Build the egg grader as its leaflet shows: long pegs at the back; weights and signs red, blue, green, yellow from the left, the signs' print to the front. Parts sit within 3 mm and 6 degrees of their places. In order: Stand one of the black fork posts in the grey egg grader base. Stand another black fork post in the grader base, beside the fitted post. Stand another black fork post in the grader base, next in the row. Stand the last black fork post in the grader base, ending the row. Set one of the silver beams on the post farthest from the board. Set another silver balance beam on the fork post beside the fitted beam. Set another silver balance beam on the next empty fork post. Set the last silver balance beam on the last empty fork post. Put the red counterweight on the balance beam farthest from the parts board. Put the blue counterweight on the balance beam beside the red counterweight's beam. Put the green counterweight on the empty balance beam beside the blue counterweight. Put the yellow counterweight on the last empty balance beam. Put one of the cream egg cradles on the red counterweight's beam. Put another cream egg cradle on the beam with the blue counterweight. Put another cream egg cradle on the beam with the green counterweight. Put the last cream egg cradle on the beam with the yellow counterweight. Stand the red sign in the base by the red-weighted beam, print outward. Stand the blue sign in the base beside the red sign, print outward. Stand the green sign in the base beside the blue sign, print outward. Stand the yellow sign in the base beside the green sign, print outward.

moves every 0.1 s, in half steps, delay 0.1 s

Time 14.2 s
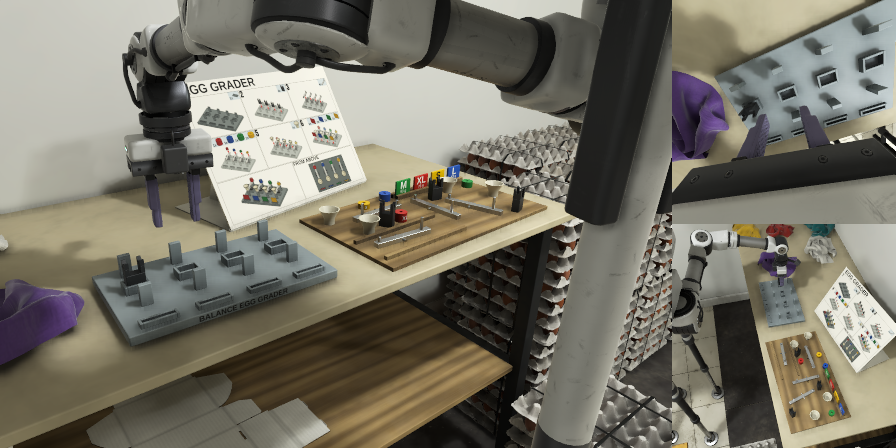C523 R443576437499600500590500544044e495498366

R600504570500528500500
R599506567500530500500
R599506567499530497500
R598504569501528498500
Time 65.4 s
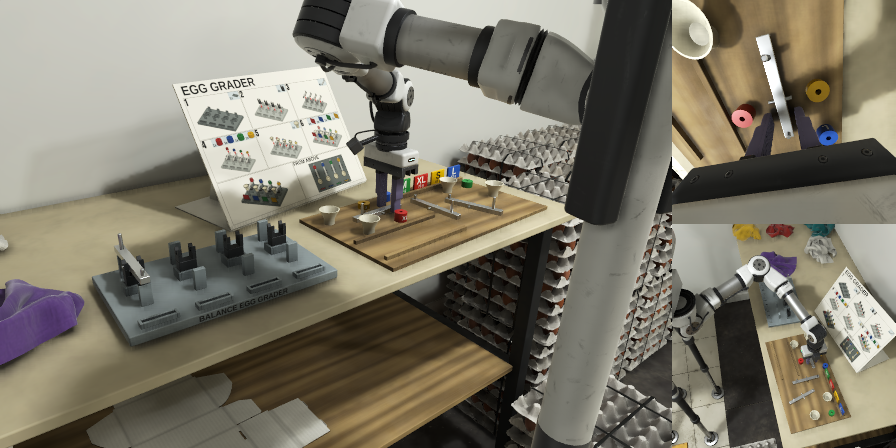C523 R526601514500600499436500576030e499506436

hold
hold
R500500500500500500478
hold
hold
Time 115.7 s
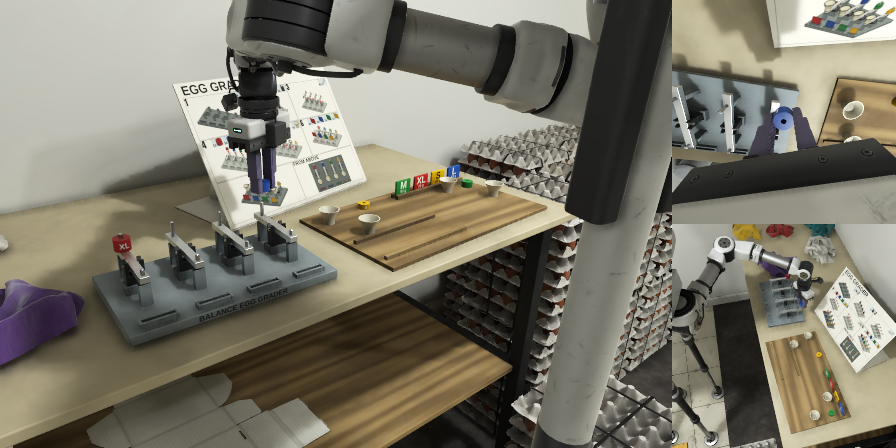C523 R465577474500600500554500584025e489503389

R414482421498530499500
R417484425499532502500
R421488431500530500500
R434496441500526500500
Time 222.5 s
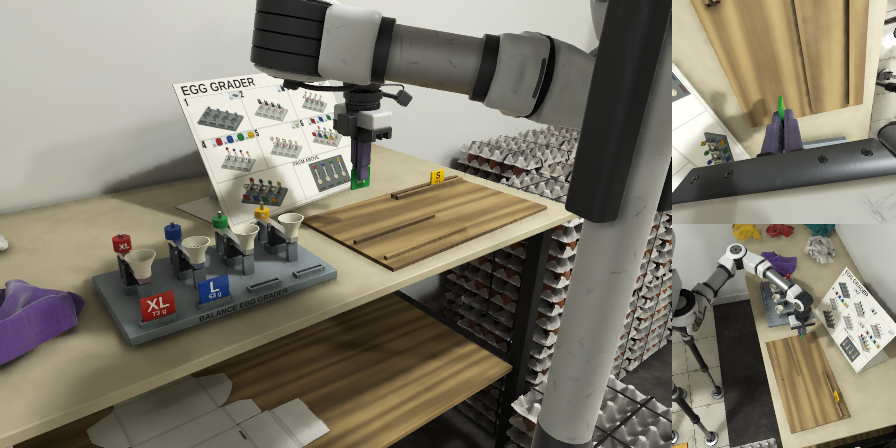C523 R509577489499600501561501421004e489508402

R443490401
R442490403
R442490403
R442490403497502501500
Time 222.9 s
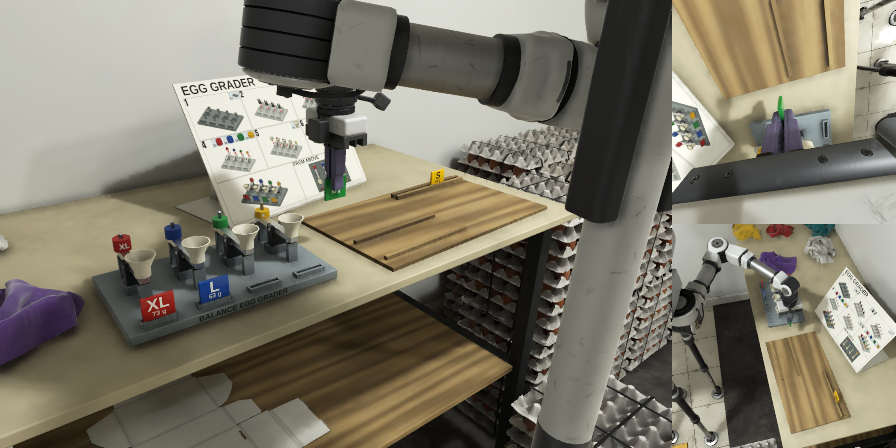C523 R497575469499600501561501421004e490507380

R443492401
R442492403
R443492405
R447500411500502500500
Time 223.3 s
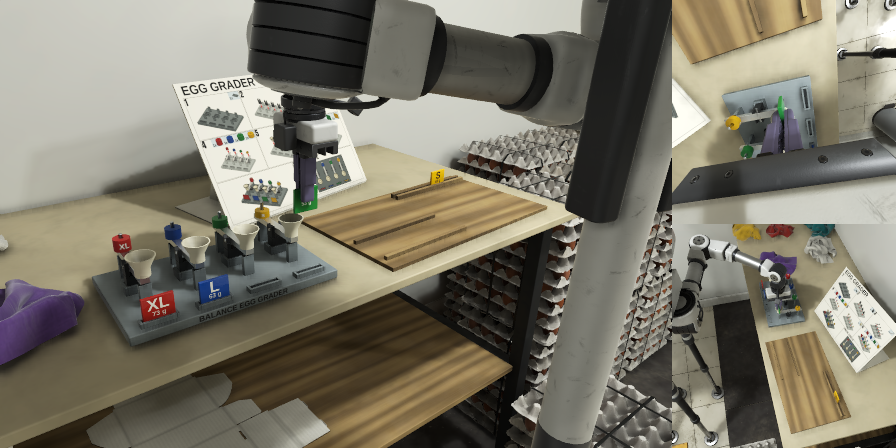C523 R485573449499600500560500420004e495506360

R454512421
R463528436
R469538451
R480550467
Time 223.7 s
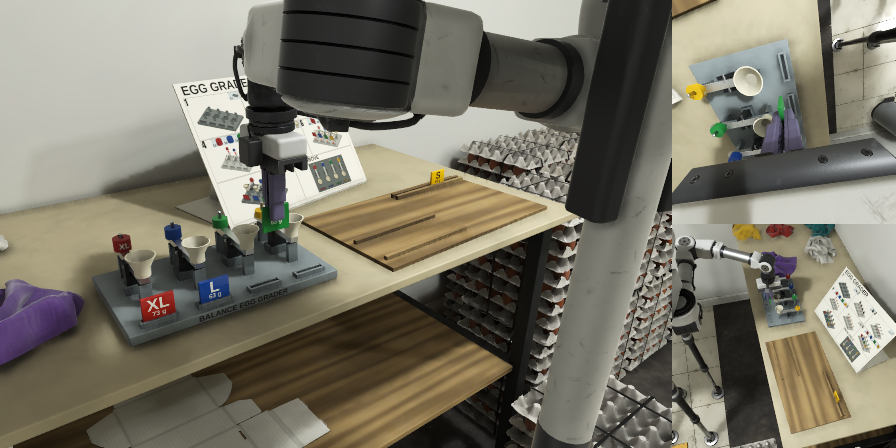C523 R476575433499600500559500419004e502507347

R486556477
R492554488
R496546494e498528499
R500532500e498524499
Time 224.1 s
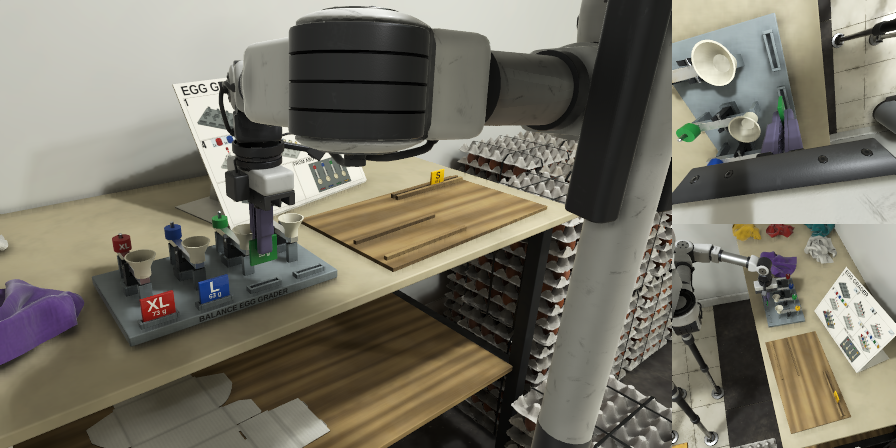C523 R472586428499600500559500419004e503513344

R500522500
R500510500
hold
hold
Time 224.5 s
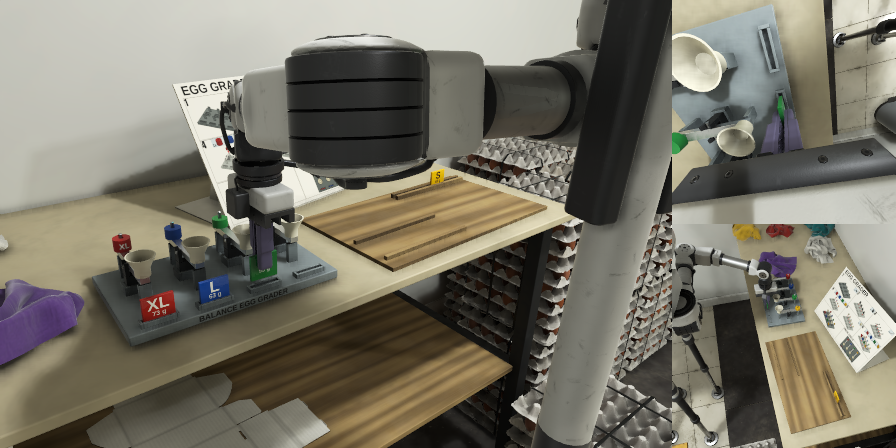C523 R472591427499600500559500419004e503516344

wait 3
R499502502
R499506502
R501508503
R502510501
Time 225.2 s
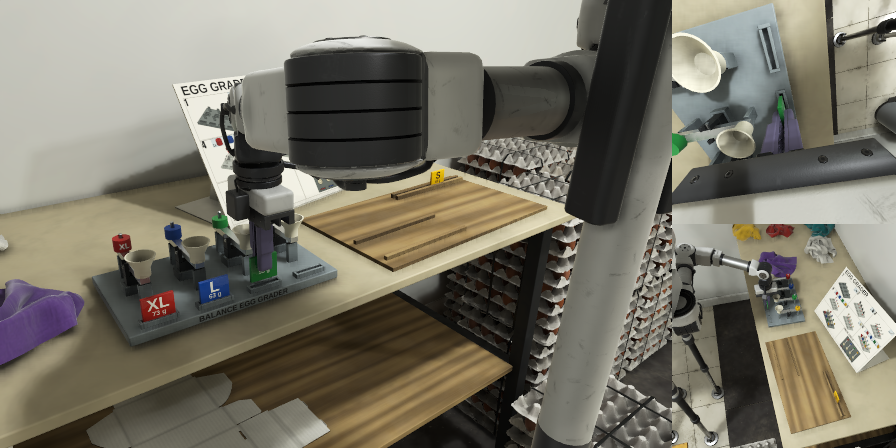C523 R472592428499600500559500419004e503517344

R500510500
R500512500
R500510500
R500510500
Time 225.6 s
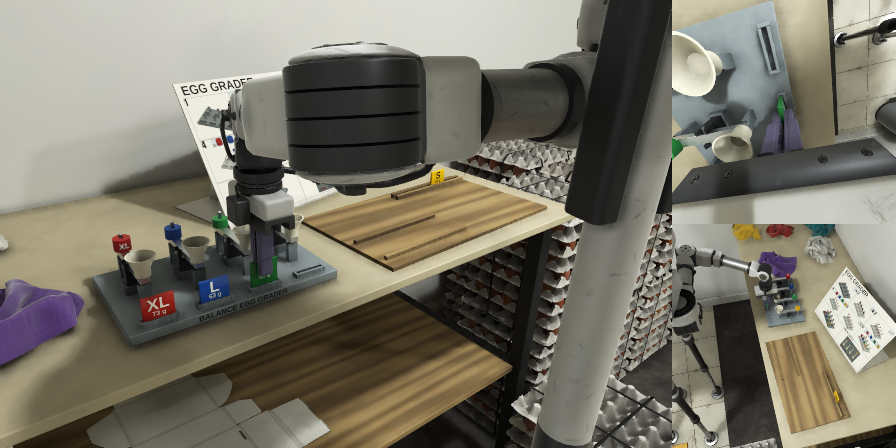C523 R472594428499600500559500419004e502518345

R500508500
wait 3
R500500500500500500511
hold
hold
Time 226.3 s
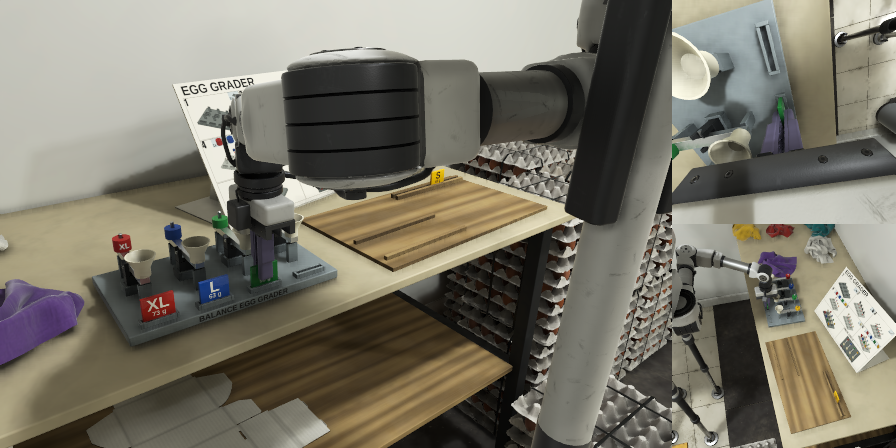C523 R472595428499600500559500419004e502518345

hold
hold
hold
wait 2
R500480500
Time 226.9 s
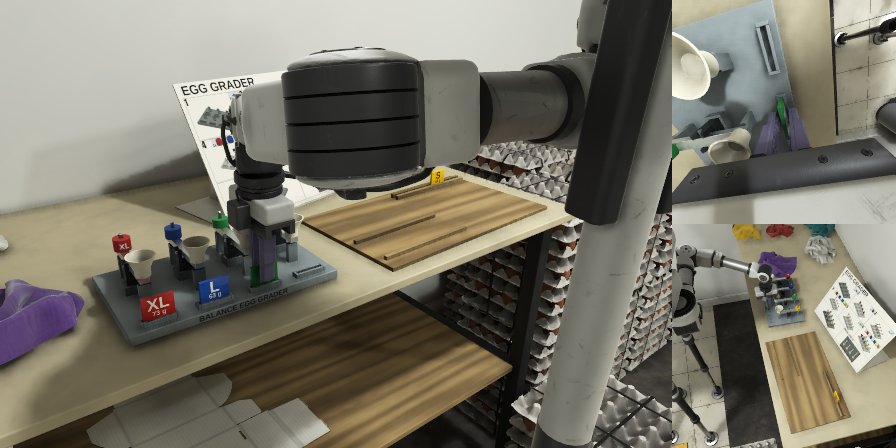C523 R472595428499600500559500419015e502518345

R502456501
R506424507
R514408519500500500506
R530418546
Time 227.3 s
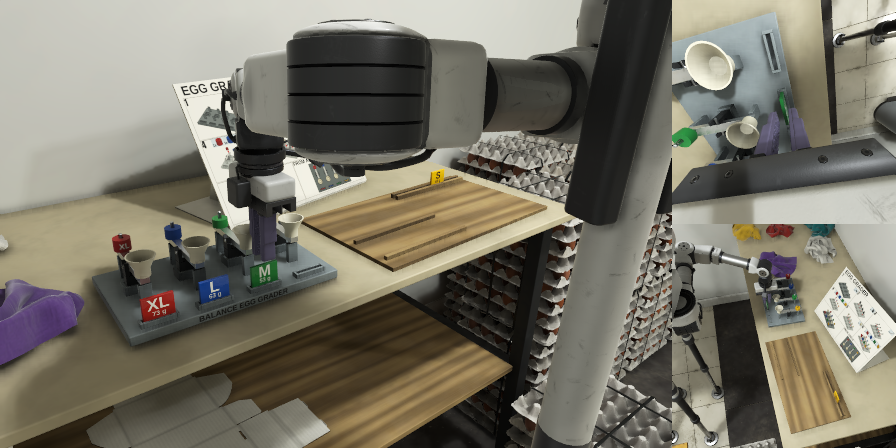C523 R473584429499600500559500419015e503514344

R550444574
R563474591
R567492597500498500500
R567502597
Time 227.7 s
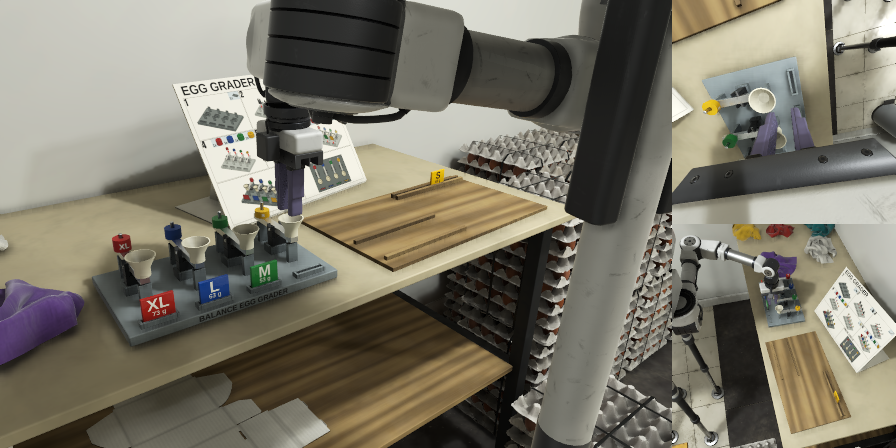C523 R483574444499600500559500419021e499507353

R566504599
R566504599501500498500
R568504600501498498500
R569504598
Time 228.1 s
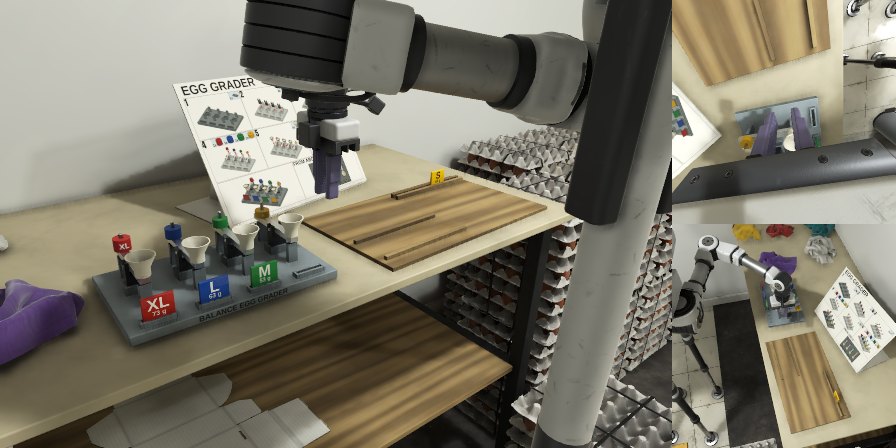C523 R497575464499600500560500420021e492506372

R569506598e485510609
R566504599
R566504599502498501500
R566504599
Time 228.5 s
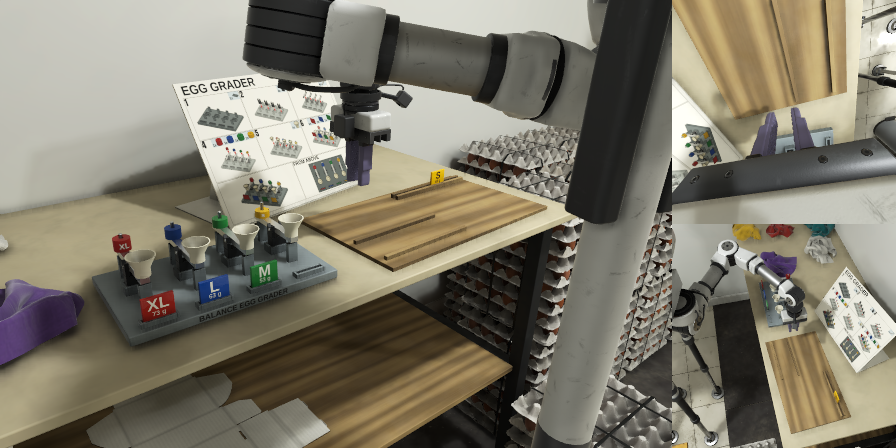C523 R510576484499600499561500421021e488507395

R566504599
R566504599
R567504597503498499500
R569504598
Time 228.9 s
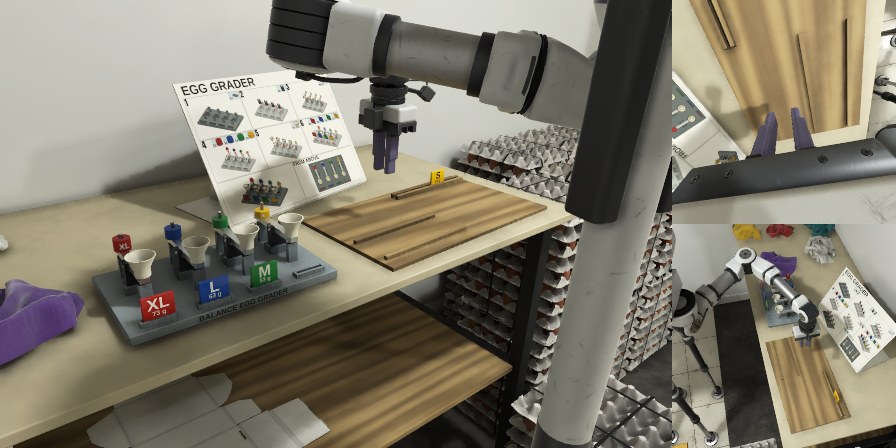C523 R524577504499600500561501421021e491508418

R568504600
R566504599
R566504599
R566504599502498501500
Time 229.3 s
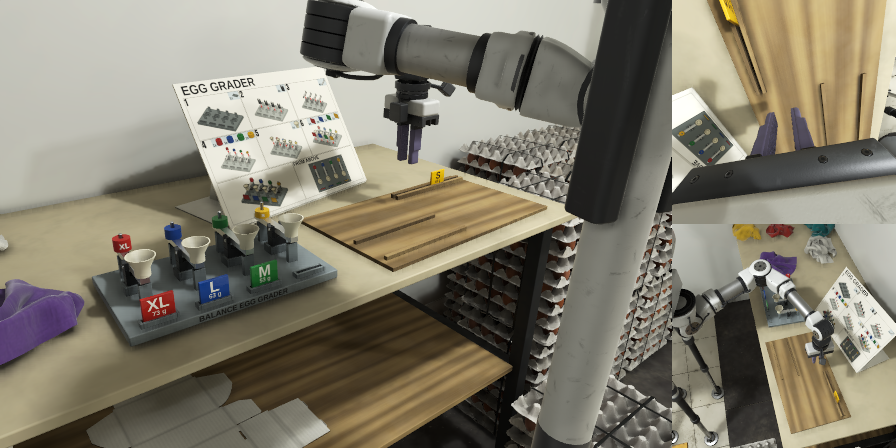C523 R538578524499600500562501422021e500510439

R567506597
R560508592
R555512583
R546518570502498501500
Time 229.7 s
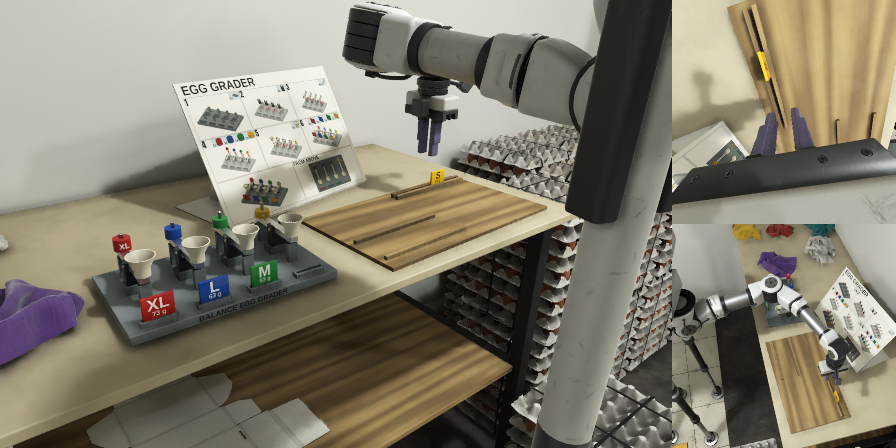C523 R551579543499600500563501422021e514512458

R538526558
R525534542
R516538524
R506532511
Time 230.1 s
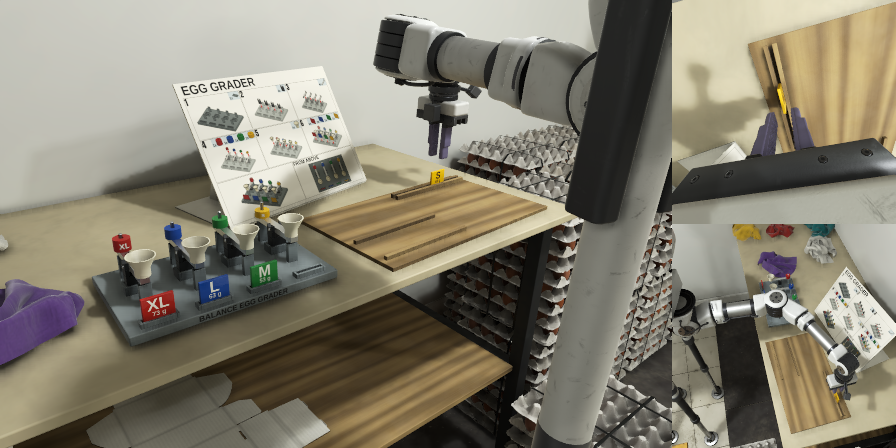C523 R558585554499600501564501423021e526517469

R501522503
R499510502
hold
R500500500
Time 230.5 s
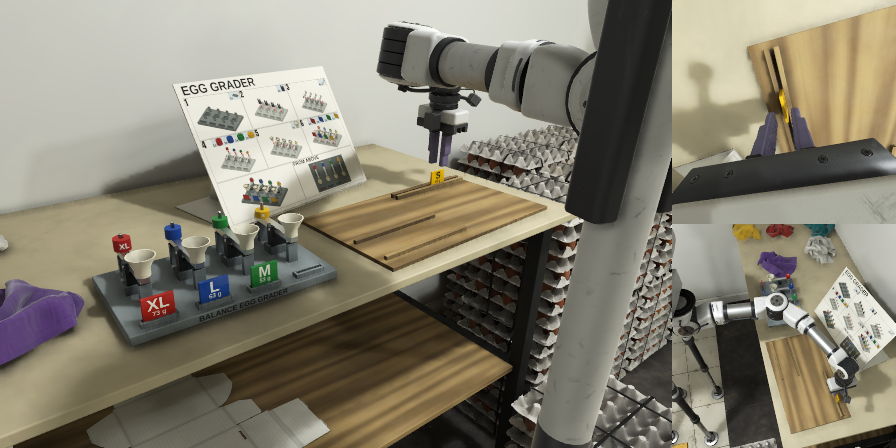C523 R558589555499600501564502423021e528519470

hold
hold
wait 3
R500512500
R500524500
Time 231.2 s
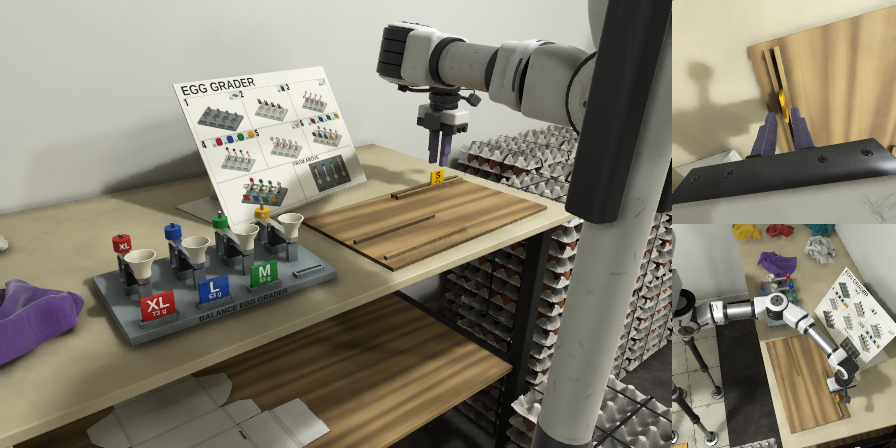C523 R558589555499600501564502423021e528519470

R500534500
R500536500
R500532500
R500524500
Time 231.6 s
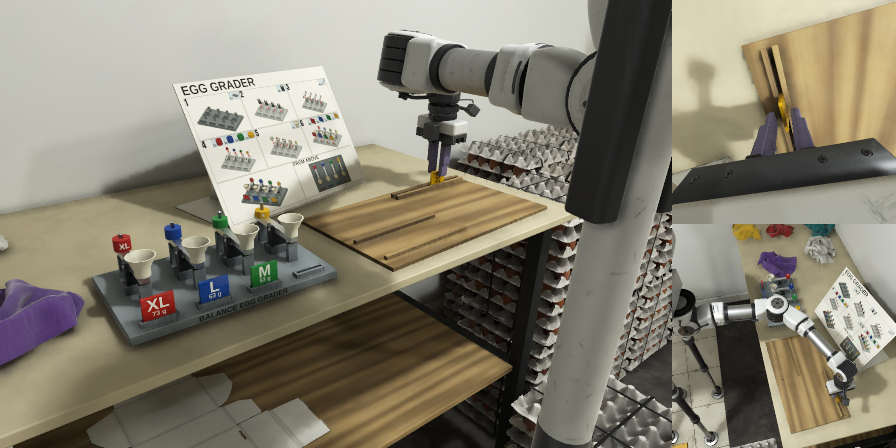C523 R558595555499600501564502423021e528522470

R500512500
hold
hold
R500500500500500500479
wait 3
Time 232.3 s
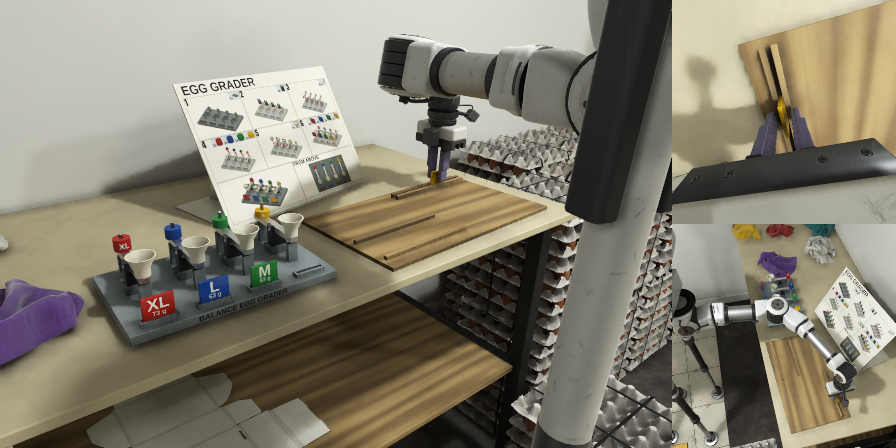C523 R558598555499600501564502423021e529524470

hold
hold
hold
hold
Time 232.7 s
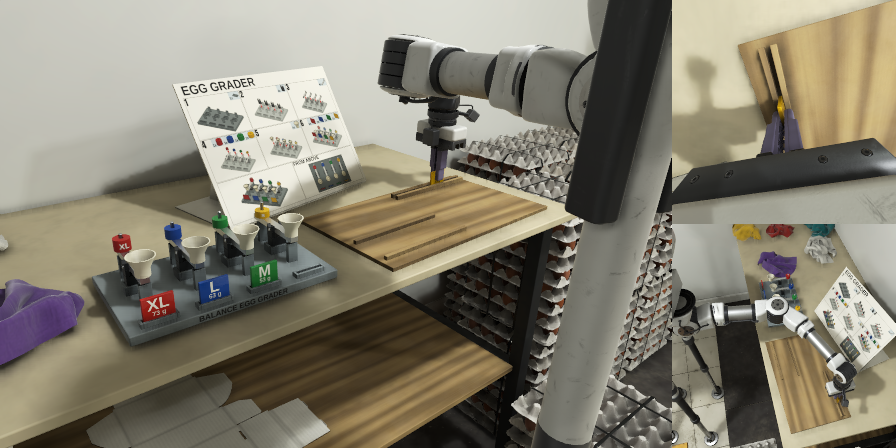C523 R558598555499600501564502423004e529524470

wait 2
R500480500
R495460496
R482444472
R464446443
R449460417
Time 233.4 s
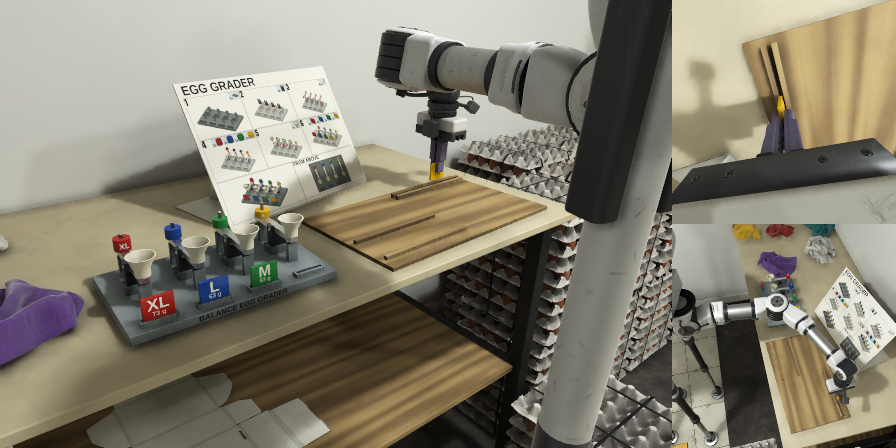C523 R557591553498600501563502423004e526520468

R443478405498502499500
R441492400
R439496399
R438498398498502499500e432494405
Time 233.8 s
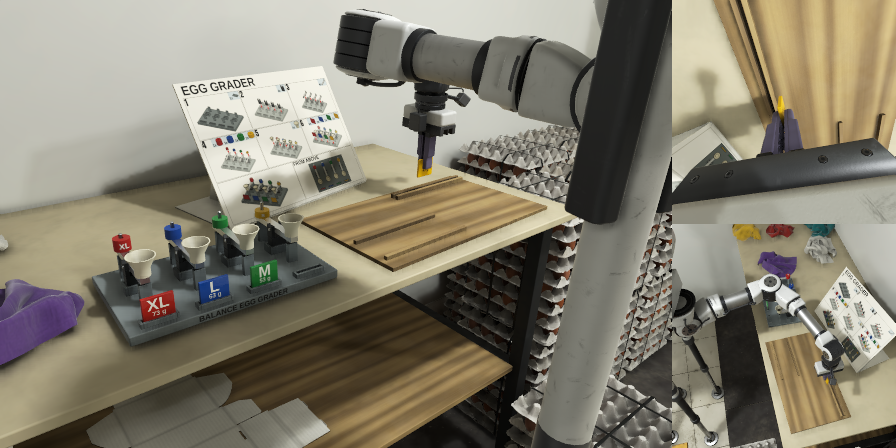C523 R546585535498600502563502422004e509514453

R438496398
R440496397
R440496397
R439498399498502499500
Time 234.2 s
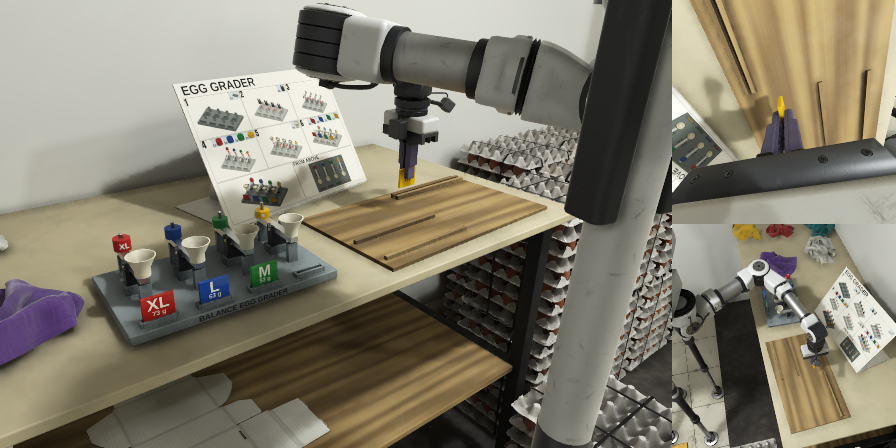C523 R534585515499600502562502422004e496512433

R438498398
R438498398
R439498399498502499500
R439498401
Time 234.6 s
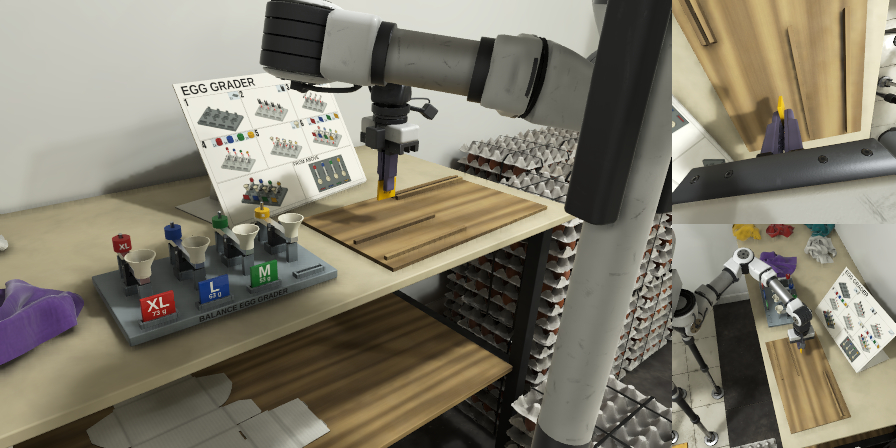C523 R522584494499600501561502421004e489510410

R439498401
R439496399497500501500
R441496400497502501500
R440496402
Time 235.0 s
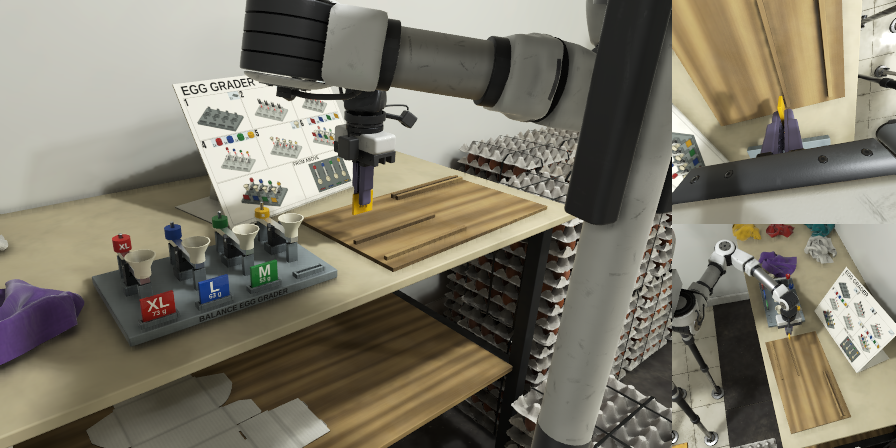C523 R509583474499600501561501420004e489508387

R440498402e525500393
R442500407e528504401
R448504414498502499500
R454510425
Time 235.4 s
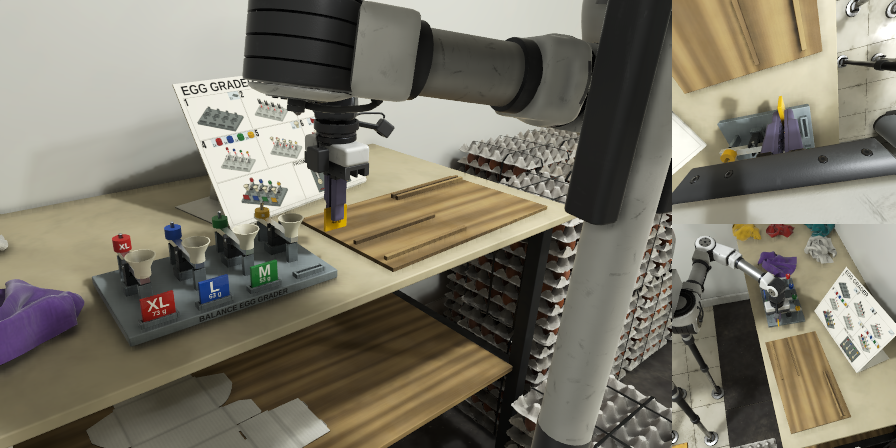C523 R497583454499600500560501420004e493508365

R462518437
R473526458
R483532473
R492530488
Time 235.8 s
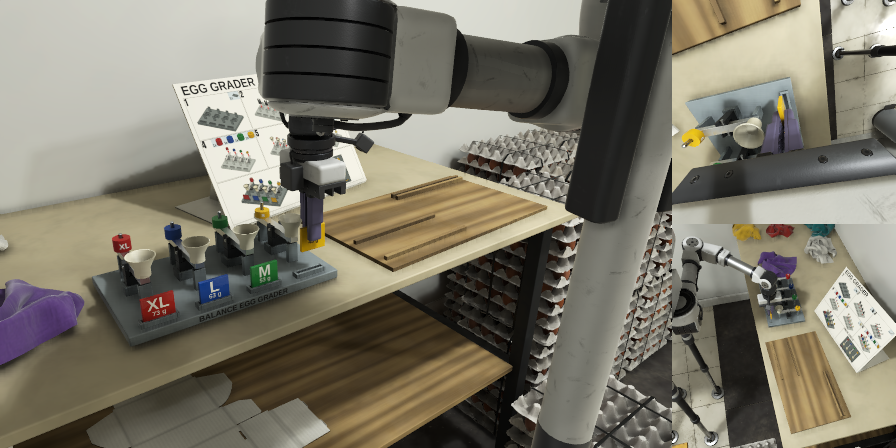C523 R489586441499600499559500419004e498509353

R497522497
hold
hold
R500500500
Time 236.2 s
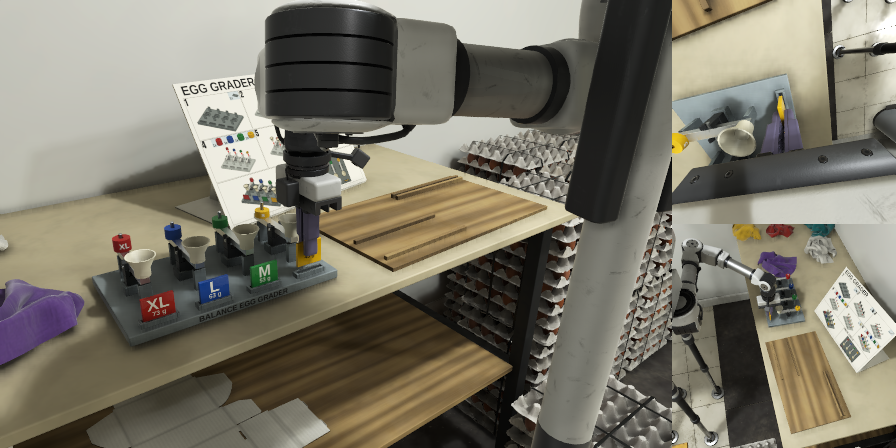C523 R488591439499600499559500419004e498511353

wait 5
R500502500
R500506500
R500508500
R500510500
R500510500
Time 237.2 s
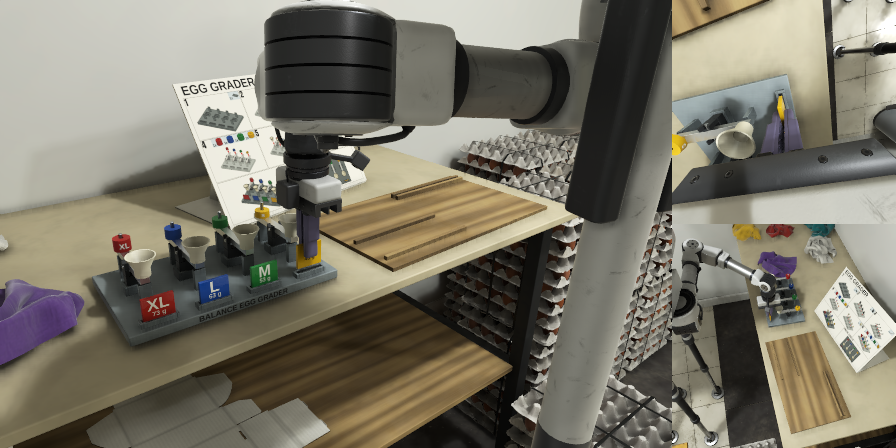C523 R488592439499600499559500419004e498512353

R500512500
R500510500
R500510500
R500508500
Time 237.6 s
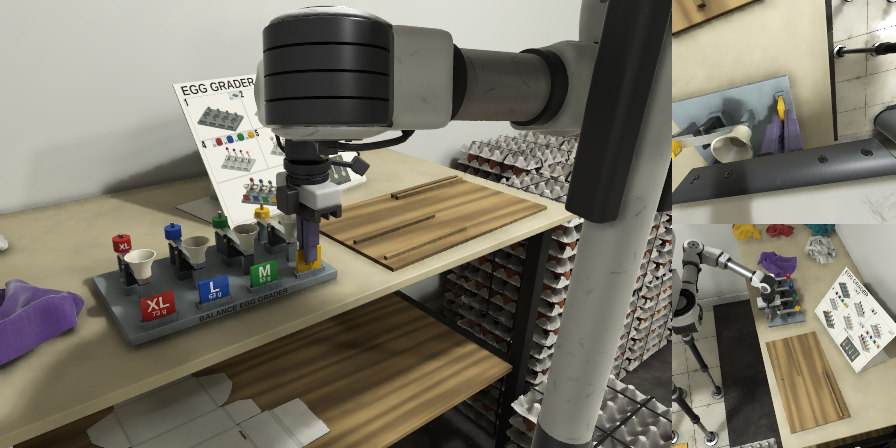C523 R488594439499600499559500419004e498513353

hold
R500502500
hold
hold
R500500500500500500511
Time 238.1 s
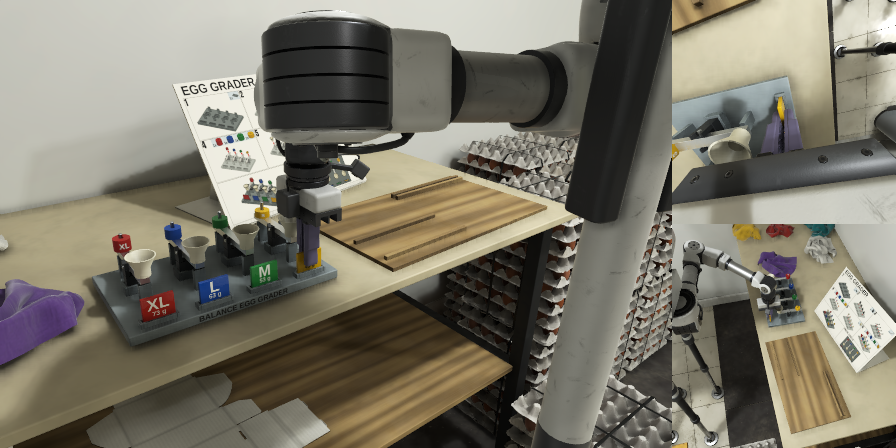C523 R488595439499600499559500419004e498513353

hold
hold
hold
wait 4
R500482500
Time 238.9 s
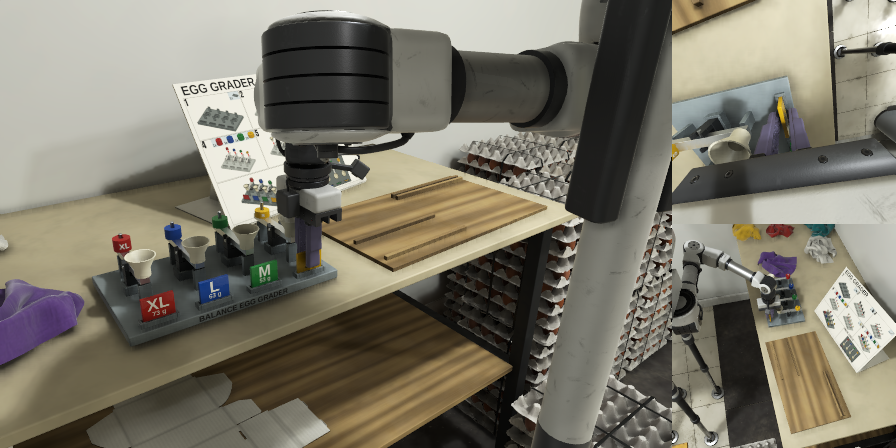C523 R488595439499600499559500419015e498513353

R500462500500500500540
R498434499500500500540
R500414500500500500540
R504400495500500500540
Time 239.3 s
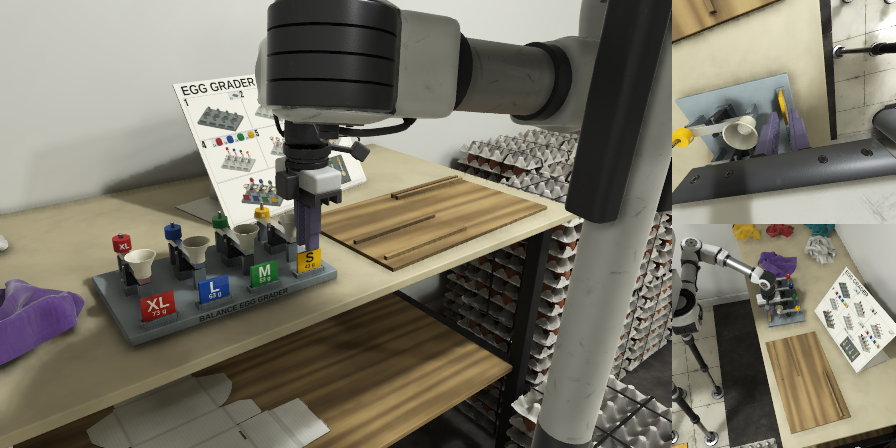C523 R488586439499600499559500419017e499509352

R509400489500500500540
R520414474500500500540
R531434459500500500540
R535454454500500500540
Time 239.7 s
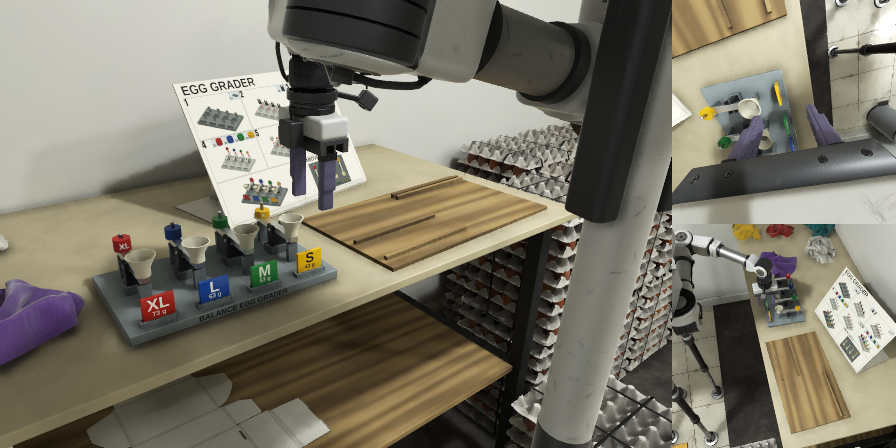C523 R491567436499600500559501419068e503499348

R531468459500500500535
R522480470
R516488479
R509494489
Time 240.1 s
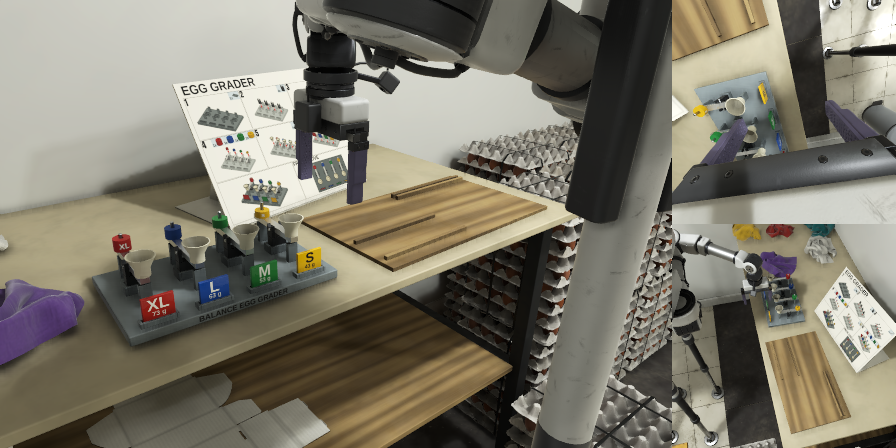C523 R497561428498600500559501419110e511495340

hold
hold
hold
hold
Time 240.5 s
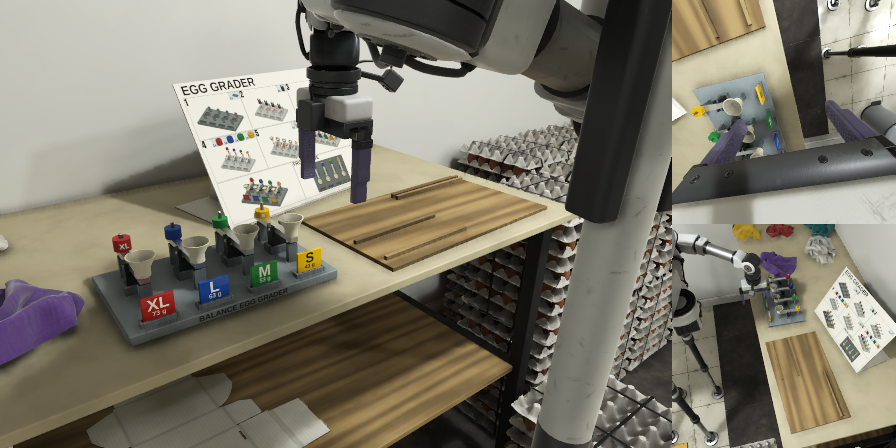C523 R498560427499600500559501419110e512495338

hold
hold
hold
hold
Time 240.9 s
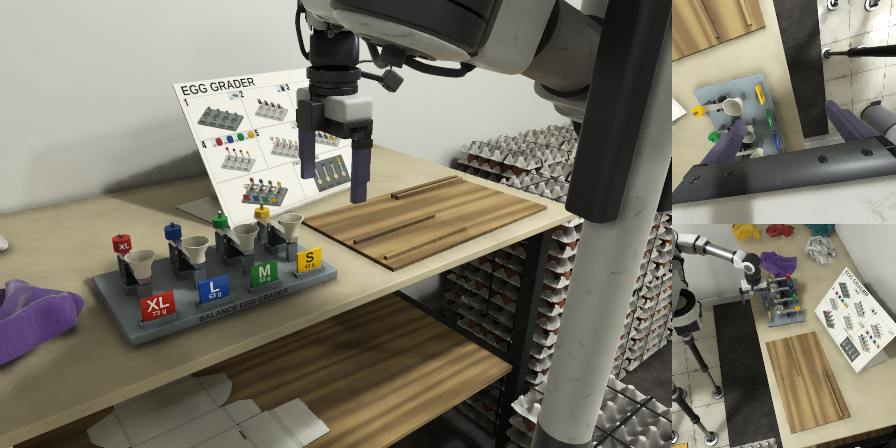C523 R498560427499600500559501419110e512495339

done
